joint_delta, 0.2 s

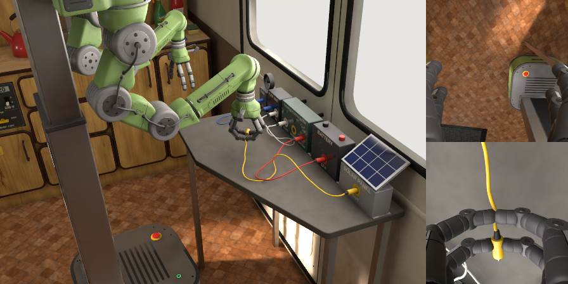R joints -2 -30 69 75 119 150 -18, 428 -181 48, 1 1 -100, -75 66 0, 0, tips 19 -7 130, 18 4 130, -18 12 128, -18 -11 128. L joints 24 -31 85 59 58 -146 125, 415 346 74, 0 0 -100, 0 -100 0, 126, tips 18 74 147, 18 -74 147, -18 -74 147, -18 74 147. Torso joints 636. Base. Camera -199 -1297 802, 35 78 -51, 90 -44 -6

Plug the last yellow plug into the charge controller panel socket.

R512545456510484518633500t500517487i500474477m500476483r500525482 B500500500
